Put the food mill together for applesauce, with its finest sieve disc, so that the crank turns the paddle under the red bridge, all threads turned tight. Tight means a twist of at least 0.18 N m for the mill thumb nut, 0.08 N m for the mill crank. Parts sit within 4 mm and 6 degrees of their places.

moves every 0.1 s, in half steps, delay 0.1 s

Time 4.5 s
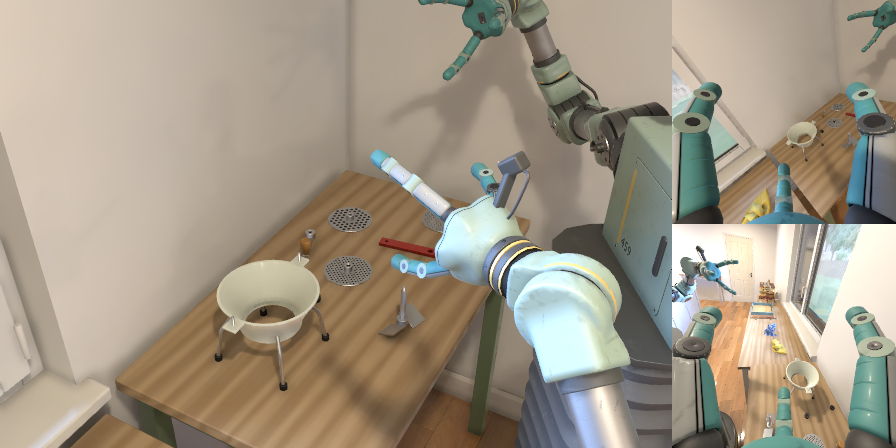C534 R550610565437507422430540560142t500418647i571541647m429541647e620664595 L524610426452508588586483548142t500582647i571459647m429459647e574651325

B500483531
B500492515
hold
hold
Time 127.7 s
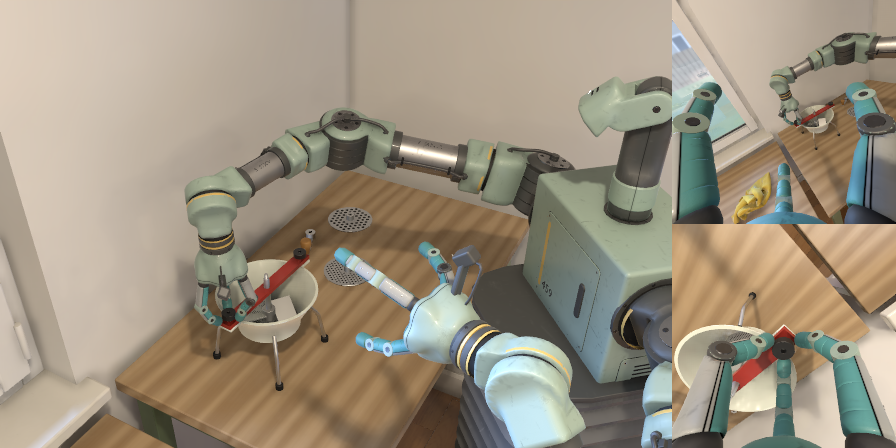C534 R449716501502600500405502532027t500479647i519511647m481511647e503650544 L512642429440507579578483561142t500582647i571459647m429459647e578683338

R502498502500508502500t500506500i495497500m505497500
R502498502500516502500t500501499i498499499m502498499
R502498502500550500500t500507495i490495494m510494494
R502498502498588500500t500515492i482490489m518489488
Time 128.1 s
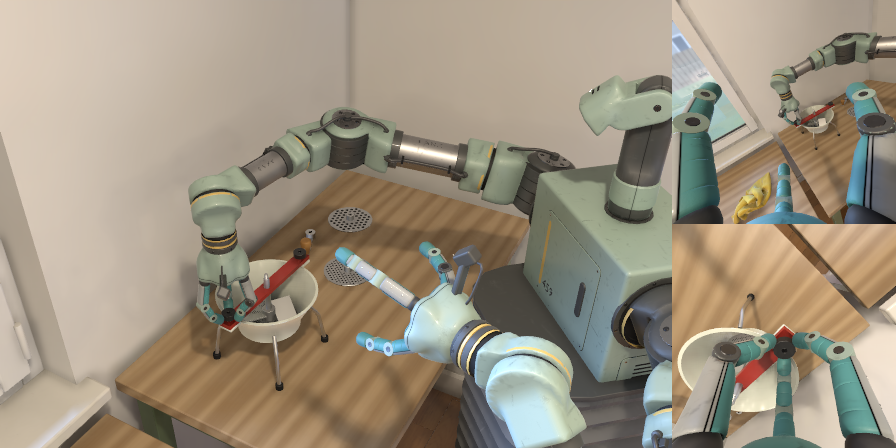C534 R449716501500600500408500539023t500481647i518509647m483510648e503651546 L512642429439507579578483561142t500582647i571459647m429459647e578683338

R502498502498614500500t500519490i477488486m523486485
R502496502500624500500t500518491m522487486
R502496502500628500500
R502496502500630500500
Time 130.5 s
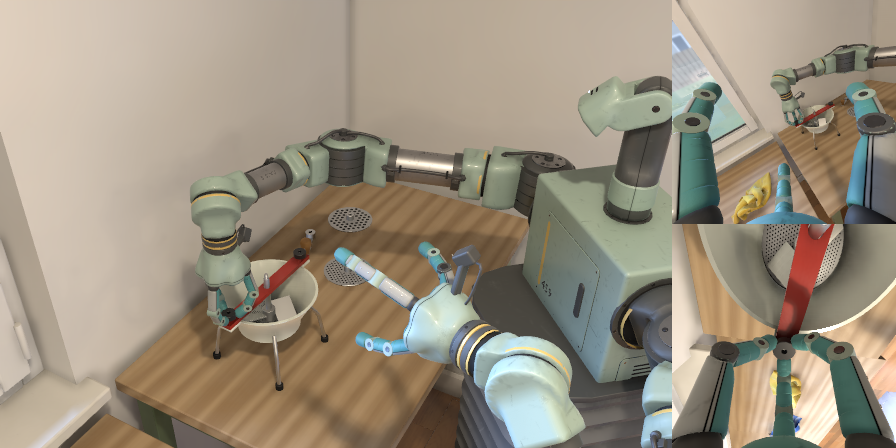C534 R449716501500600500558500418020t500482646i516509646m484509646e503661547 L512642429440507579578483561142t500582647i571459647m429459647e578683338

R504496501500628500500
R502496502500624500500
R502496502500600500500
R502498502500574500500
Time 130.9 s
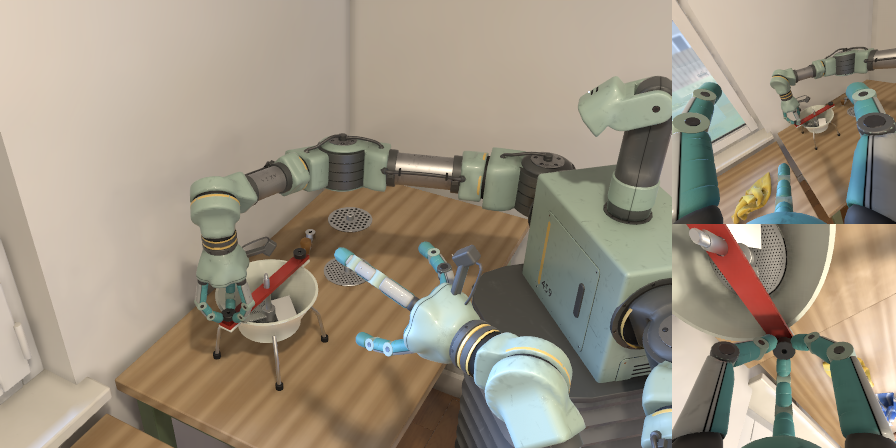C534 R449716501500600500488500401020t500482646i516509646m484509646e503664547 L512642429440507579578483561142t500582647i571459647m429459647e578683338

R502496502500554500500
R502496502500546500500
R502496502500542500500
R504496501500546500500
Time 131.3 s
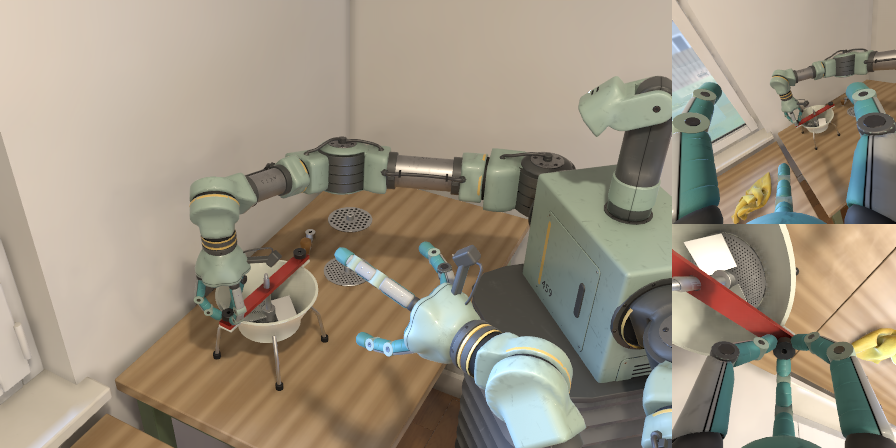C534 R449716501500600501455501411020t500482646i516509646m484509646e502665546 L512642429440507579578483561142t500582647i571459647m429459647e578683338

R504496501500570500500
R502498502500592500500
R502498502500576500500
R502496502500544500500
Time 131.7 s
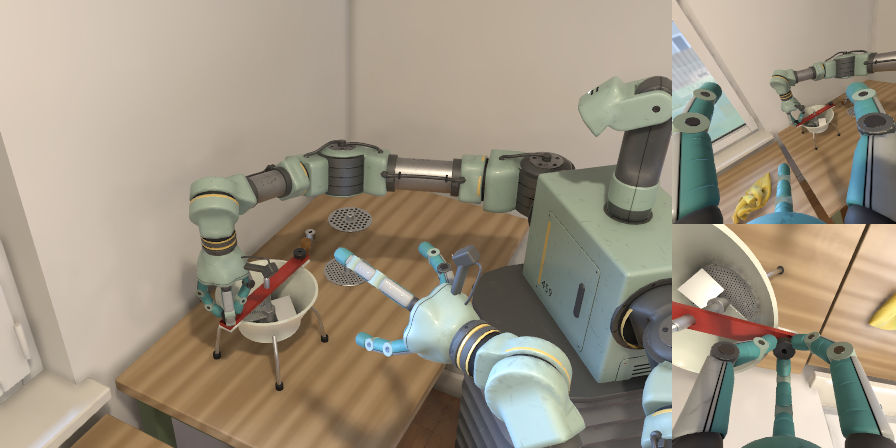C534 R449716501501600500423501437020t500482646i516509646m484509646e502667546 L512642429440507579578483561142t500582647i571459647m429459647e578683338

hold
hold
hold
R504496501500498502500t500514493i484491491m517490490
R504496501500494502500t500505498i494497497m506497497
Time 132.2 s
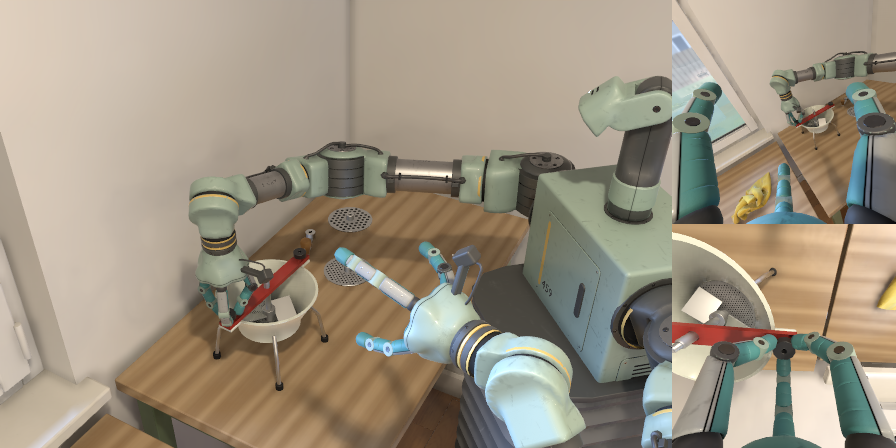C534 R449716501501600500416501446020t500482646i516509646m484509646e502668546 L512642429440507579578483561142t500582647i571459647m429459647e578683338

R502496502500490500500t500499500i501500500m499500500
R502496502500480500500t500498500i502501500m498501500
R502496502500448500500t500497500i503501500m498501500
R502498502498410500500t500496500i503501500m497502500
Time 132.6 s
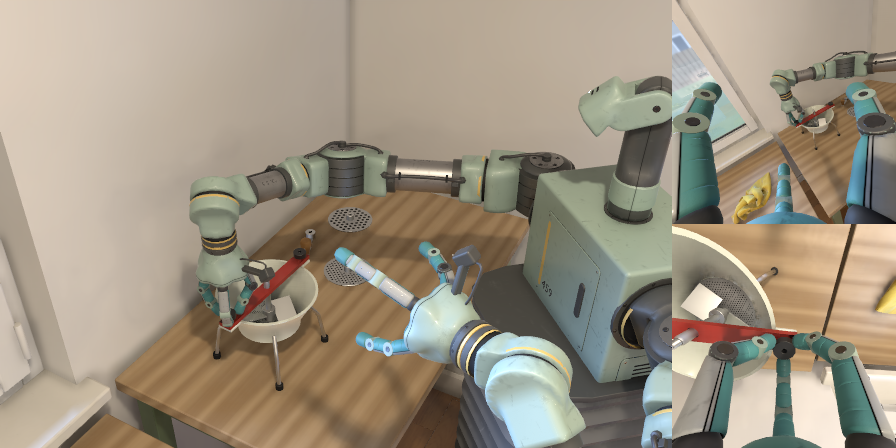C534 R449716501501600501419501442024t500480646i518510646m482510647e502667546 L512642429440507579578483561142t500582647i571459647m429459647e578683338

R502498502498382500500t500496500i504502500m497503500e499488496
R502498502500372500500t500497500
R504498501500370500500t500498500
R502496502500370500500
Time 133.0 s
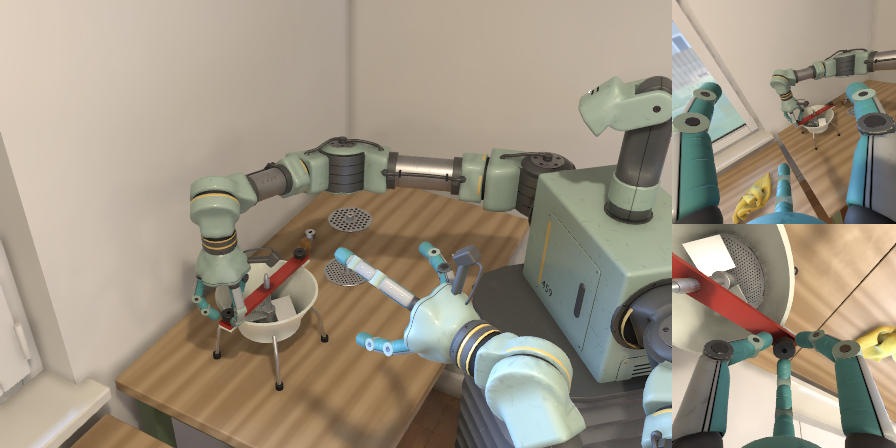C534 R449716501500600500465500406033t500476646i521512646m479512647e502665547 L512642429440507579578483561142t500582647i571459647m429459647e578683338

R504498501500370500500
R502498502500370500500
R502498502500370500500
R502498502500370500500
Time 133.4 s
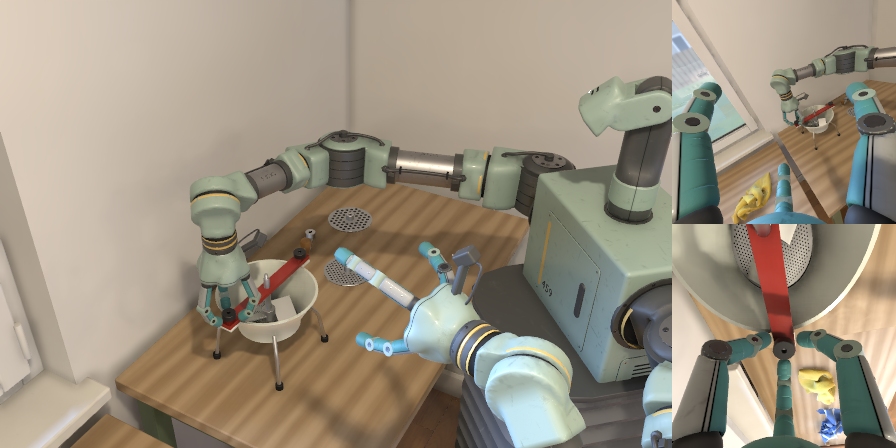C534 R449716501500600500540500408034t500475646i522512646m478513647e503662547 L512642429440507579578483561142t500582647i571459647m429459647e578683338

R502496502500368500500
R504496501500368500500
R504496501500368500500
R504496501500370500500
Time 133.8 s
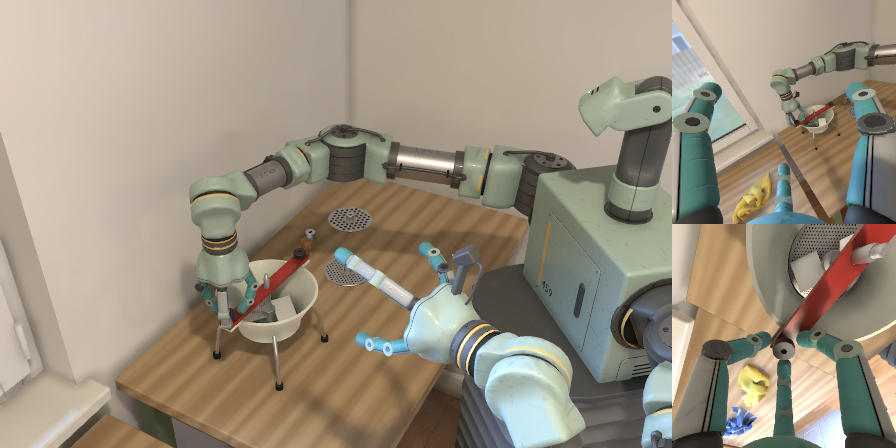C534 R449716501500600501593500463034t500475646i522512646m478513647e503658547 L512642429440507579578483561142t500582647i571459647m429459647e578683338

R502498502500370500500
R502498502498370500500e499494494
R502498502498368500500
R502498502500370500500
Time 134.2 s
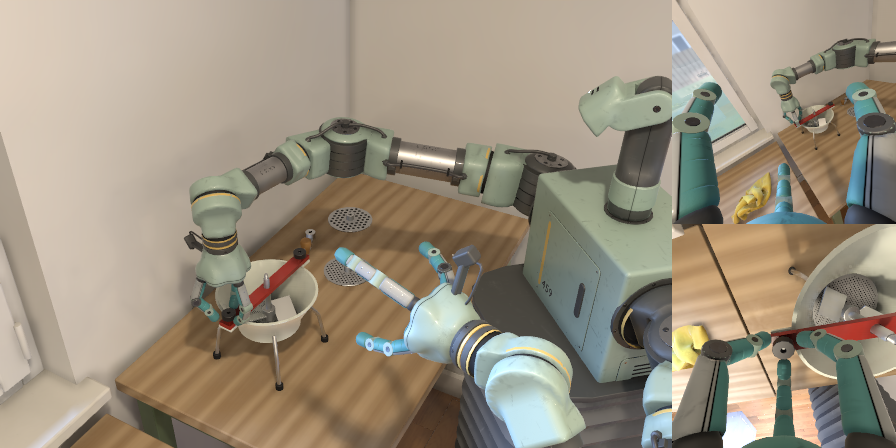C534 R449716501500600500593500538034t500475646i522512646m478513647e503656547 L512642429440507579578483561142t500582647i571459647m429459647e578683338

R502496502500370500500
R502496500500370500500
R502498502500368500500
R504498501500368500500
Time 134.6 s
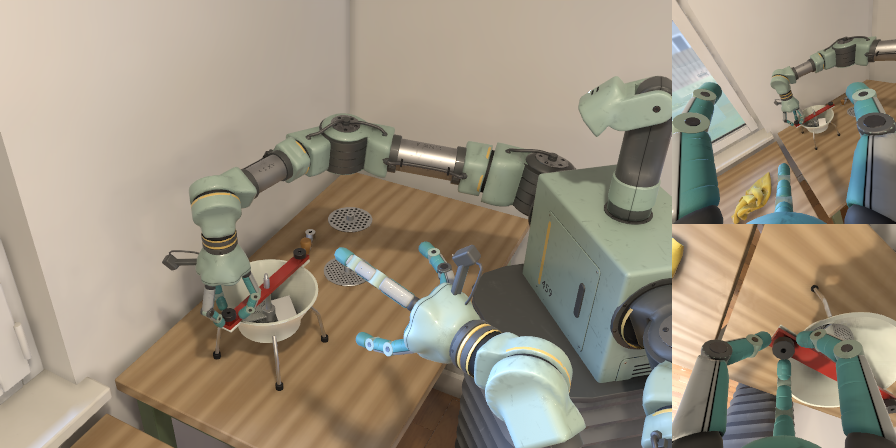C534 R449716501500600500540500592034t500475646i522512646m478513647e503654547 L512642429440507579578483561142t500582647i571459647m429459647e578683338

R504498501500368500500
R502496502500370500500
R502498502498370500500
R502498502500370500500
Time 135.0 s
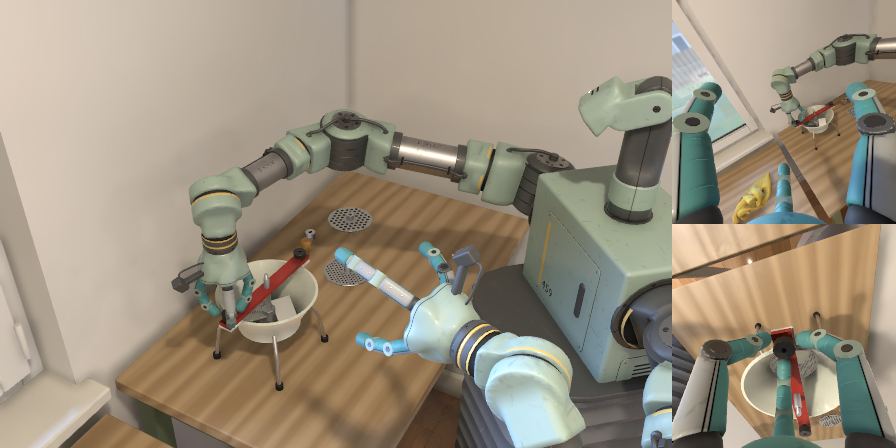C534 R449716501500600500464500593034t500475646i522512646m478513647e503652546 L512642429440507579578483561142t500582647i571459647m429459647e578683338

R502498502500368500500
R502496502500376500500
R502496502500412500500
R502498502500454500500
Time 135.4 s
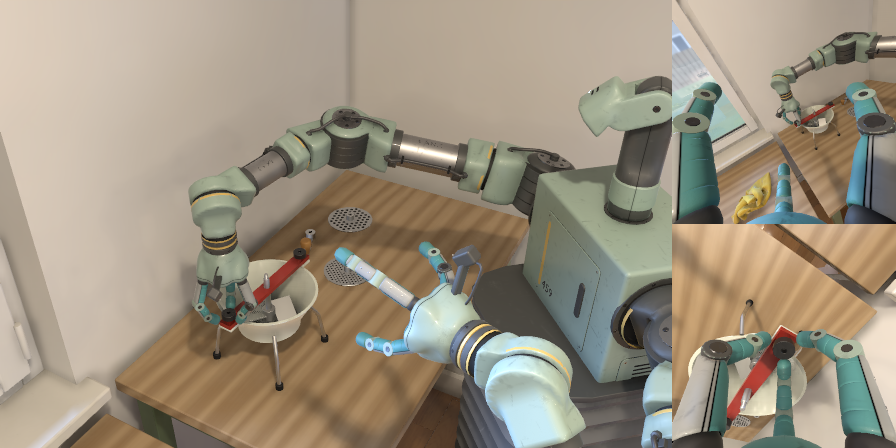C534 R449716501500600500410500543034t500475646i522512646m478513647e504650546 L512642429440507579578483561142t500582647i571459647m429459647e578683338

hold
hold
hold
R504498501500502500500t500504500i497499500m504498500
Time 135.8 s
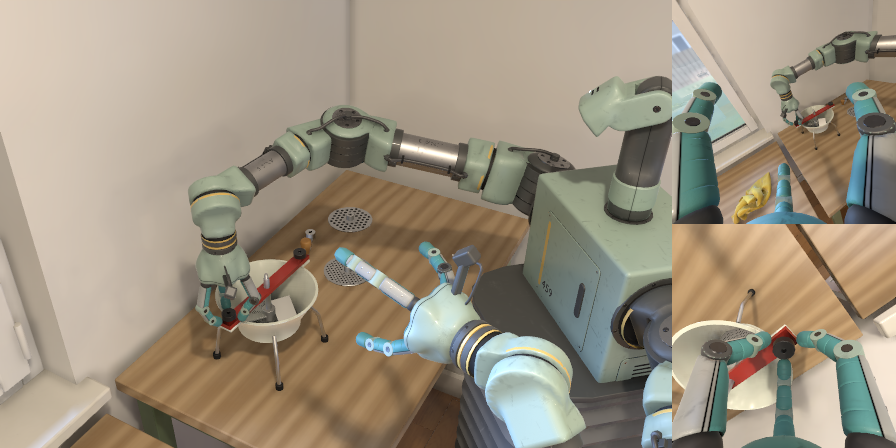C534 R449716501500600500403500524034t500475646i522512646m478513647e504650546 L512642429440507579578483561142t500582647i571459647m429459647e578683338

R504496501500504500500t500505500i496498500m504497500
R504496501500506500500t500505500m504497500
R502496502500506500500t500505500i496498500m505497500
R502498502500508500500t500505500i496498500m505497500
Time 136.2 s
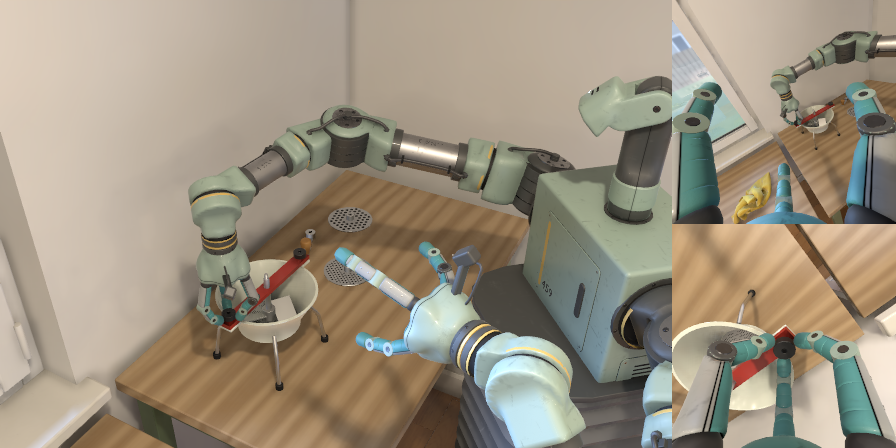C534 R449716501500600500403500526026t500480646i519511646m482510647e504650546 L512642429440507579578483561142t500582647i571459647m429459647e578683338

R502498502500516500500t500499500i496498500m501500499
R502498502498550500500t500504498i495497498m506496497
R502500502498588500500t500512495i487493493m515491492e496518499
R502498502500616500500t500514494i484492491m517489490
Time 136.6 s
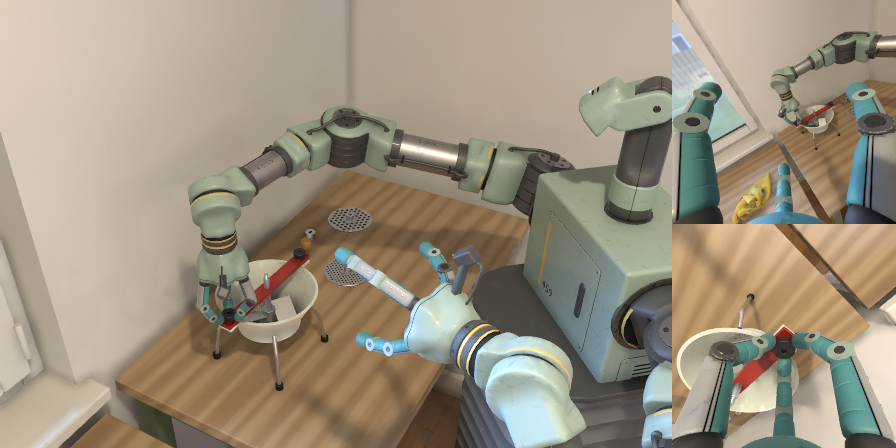C534 R449716501500600500409500542022t500481647i517509647m484510647e504650546 L512642429440507579578483561142t500582647i571459647m429459647e578683338

R502498502500628500500
R502498502500630500500i485493492
R502498502500632500500
R502498502500632500500i485494492m515489491
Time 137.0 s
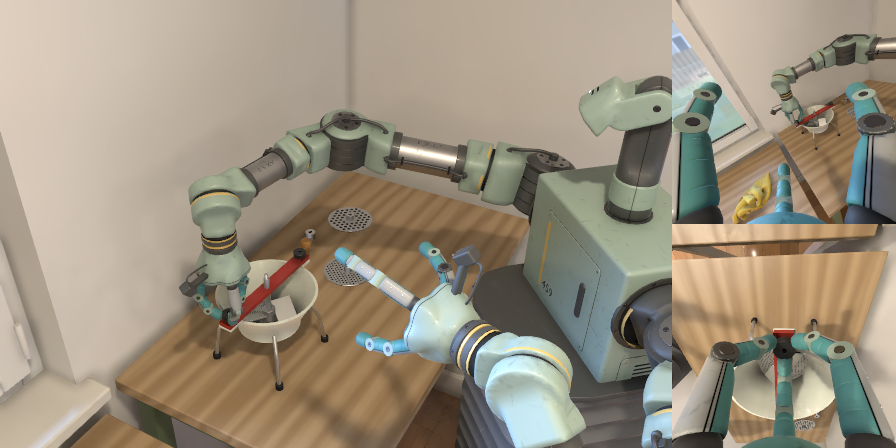C534 R449716501500600499461501592021t500482646i517508646m485510646e503652546 L512642429440507579578483561142t500582647i571459647m429459647e578683338

R502498502500632500500
R502498502500630502500t500513493i484493491m516488490
R502498502500630500500t500512494i485494492m515489491
R504498501500630500500
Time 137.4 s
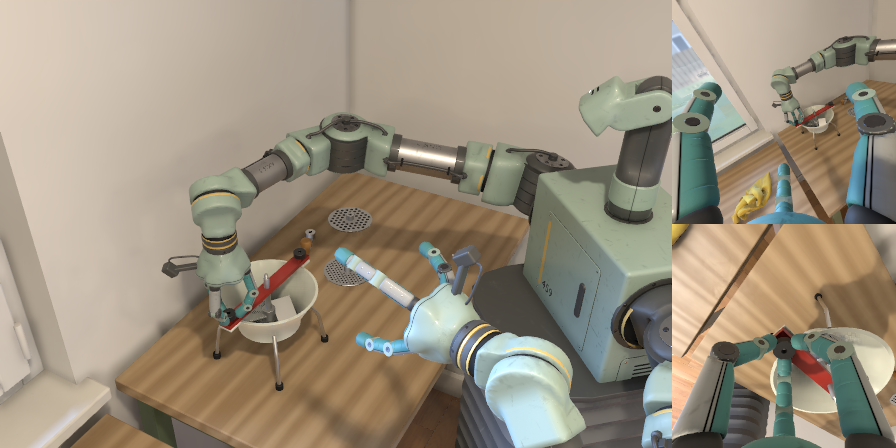C534 R449716501500600500537501593020t500482646i516508646m484509646e503654547 L512642429440507579578483561142t500582647i571459647m429459647e578683338

R504498501500632500500e497520496
R504496501500632500500
R504498501500632500500
R504498501500632500500
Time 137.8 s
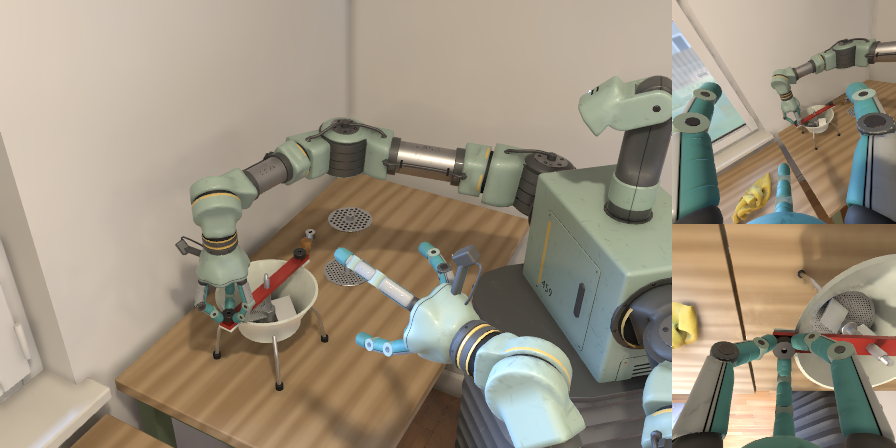C534 R449716501500600500591500541021t500482646i517509646m484509646e503656547 L512642429440507579578483561142t500582647i571459647m429459647e578683338

R504498501500632500500
R502498502500630500500
R502498502500630500500
R502498502500630500500t500514494i484494492m516488491
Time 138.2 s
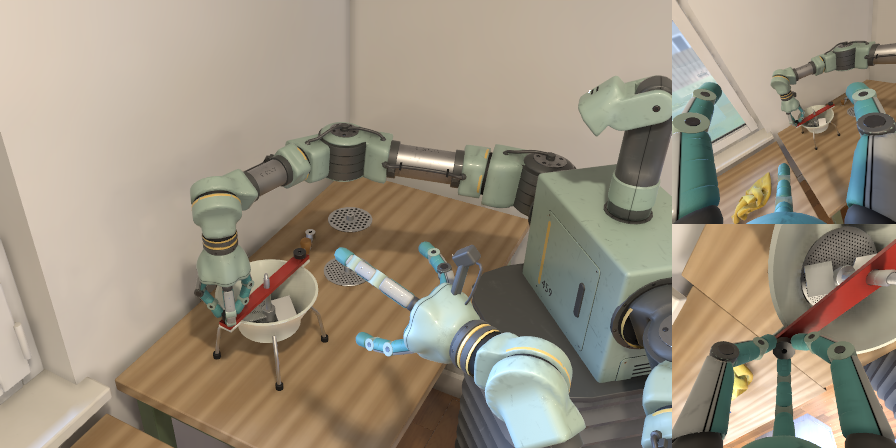C534 R449716501500600500594500466020t500482646i516509646m484509646e503658548 L512642429440507579578483561142t500582647i571459647m429459647e578683338

R504498501500632500500t500513494i485494492m515488491
R504498501500632500500i485494493e496522490
R504498501500632500500
R502498502500632500500i484493492m516488490
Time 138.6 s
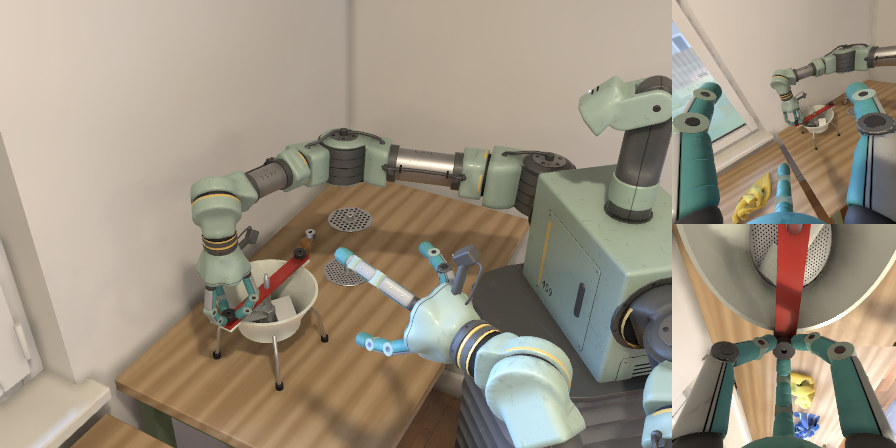C534 R449716501500600500543501410020t500482646i516509646m484509646e503661547 L512642429440507579578483561142t500582647i571459647m429459647e578683338

R502498502500630500500m517488490
R502498502500630500500
R502498502500630500500t500514494
R502498502498632500500
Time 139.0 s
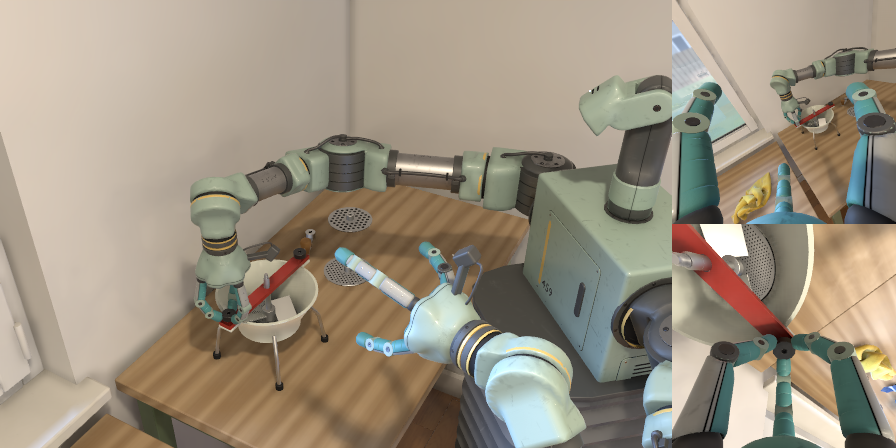C534 R449716501500600501468501405020t500482646i516509646m484509646e502664547 L512642429440507579578483561142t500582647i571459647m429459647e578683338

R502498502498624500500
R502498502500588500500
R502498502500546500500
R502498502500516500500t500512494i485494493m515488491
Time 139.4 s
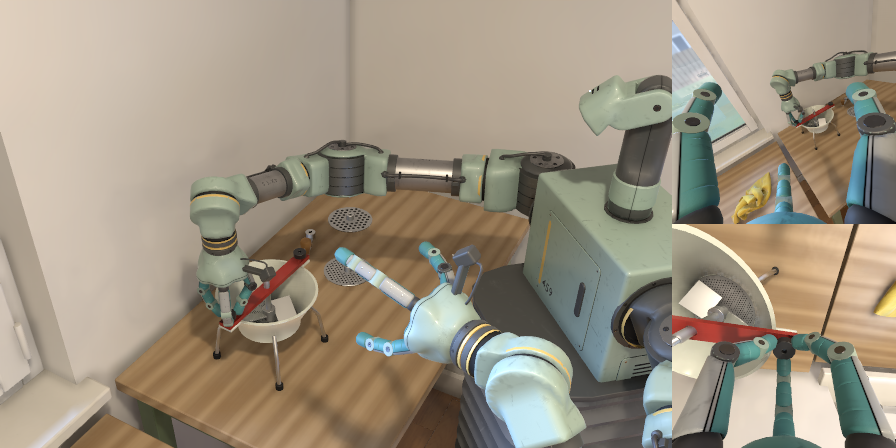C534 R449716501500600500417501443020t500482646i516509646m484509646e502667546 L512642429440507579578483561142t500582647i571459647m429459647e578683338

hold
hold
hold
R502498502500498500500t500506497i492497497m508494496
R502496502500496500500t500500501i499500500m501500500
